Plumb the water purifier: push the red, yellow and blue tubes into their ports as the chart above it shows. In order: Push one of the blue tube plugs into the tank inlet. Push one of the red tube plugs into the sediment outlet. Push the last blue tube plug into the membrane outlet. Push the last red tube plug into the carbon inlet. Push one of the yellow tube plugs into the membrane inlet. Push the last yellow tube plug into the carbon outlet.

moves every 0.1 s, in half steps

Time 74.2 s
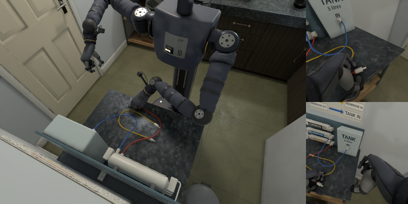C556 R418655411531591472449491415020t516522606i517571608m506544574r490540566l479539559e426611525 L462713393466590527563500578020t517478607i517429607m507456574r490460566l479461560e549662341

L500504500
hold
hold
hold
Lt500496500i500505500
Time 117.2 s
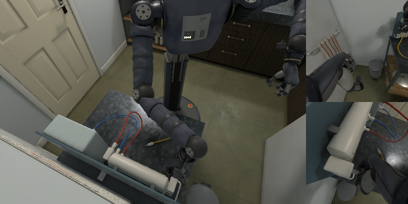C556 R516682280520586452420542542000t511538605i518558607m507545563r490543556l478542551e483640356 L634655368461591486485508599020t517477606i517429608m506456574r490460566l478461559e674586470

R501500516496488502500
R503500514
R503498510502500500500t509526479i507471477
R500498506
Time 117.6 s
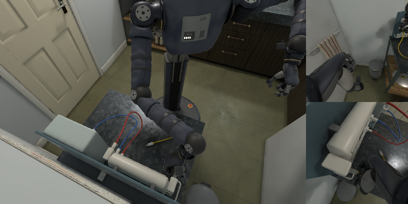C556 R516683280522585452417542537000t513537605i519558607m507545563r490543556l478542551e481641357 L634655368461591486485508599020t517477606i517429608m506456574r490460566l478461559e674586470

hold
hold
hold
R500498502
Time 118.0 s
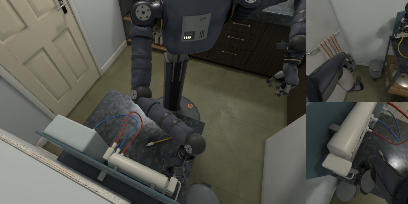C556 R516683280522585453417542538000t513537605i519558607m507545563r490543556l478542551e481641357 L634655368461591486485508599020t517477606i517429608m506456574r490460566l478461559e674586470

hold
hold
hold
R500500500
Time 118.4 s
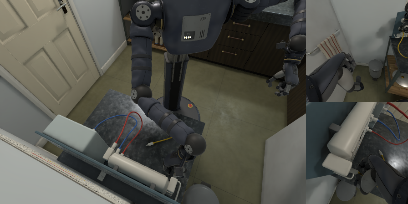C556 R516683280522585453417542538000t513537605i519558607m507545563r490543556l478542551e481641357 L634655368461591486485509598020t517477606i517429608m506456574r490460566l478461559e674586470

hold
hold
hold
R498498502i507472479
R500498504t507520486i505478485m500500502r500500501l500499501
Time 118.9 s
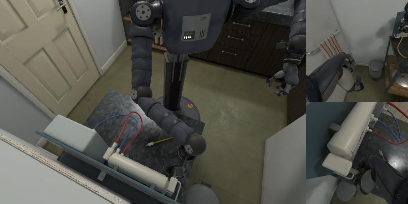C556 R516683280522585452417542538000t513537605i519558607m507545563r490543556l478542551e481641357 L634655368461591486485509598020t517477606i517429608m506456574r490460566l478461559e674586470

R501498508t505504497i501495496m500499506r500498506l501497503
Rt504491499i499511500m500497508r500498505l501498507
Rt503486502i498515500m499499508r500498508l500499505
R500498504t502486501i498516501m499500506l500500503
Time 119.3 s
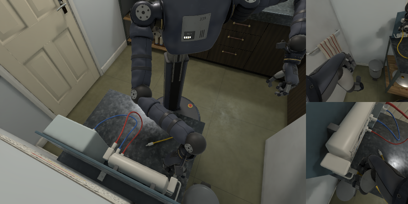C556 R517682281522585452417542538008t516530605i518565607m507542570r490540562l479540556e481642357 L634655368461591486485509598020t517477606i517429608m506456574r490460566l478461559e674586470

Ri499507501r500500504l500500502
Rt501497500i500501500m500501502
Ri500498500l500500502
Rt500501500
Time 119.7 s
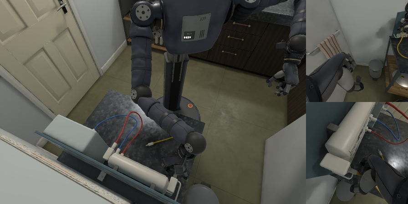C556 R517682281521585452417542538021t517522606i517572608m506544574r490540566l478540558e481642357 L634655368461591486485509598020t517477606i517429608m506456574r490460566l478461559e674586470

hold
hold
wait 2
R500498502
R501492508
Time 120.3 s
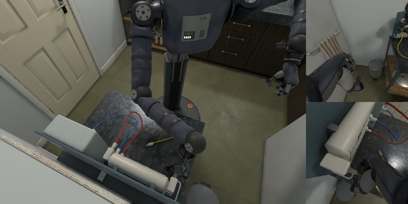C556 R517682281522585452417542538020t517522606i517571608m506544574r490540566l478540559e481642357 L634655368461591486485509598020t517477606i517429608m506456574r490460566l478461559e674586470

R497484514
R498470526
R501458538
R505448546500486502500e460488495
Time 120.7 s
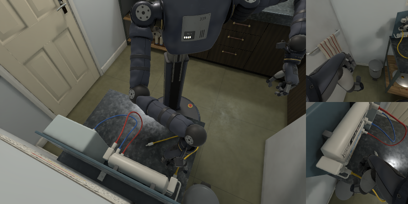C556 R517676287522585452417542538020t517522606i517571608m506544574r490540566l478540559e478643359 L634655368461591486485509598020t517477606i517429608m506456574r490460566l478461559e674586470

R508444550502470506500e430452477
R505454546503460510500e432446477
R503464538505452510500e451464490
R506468532503448510500e462476497
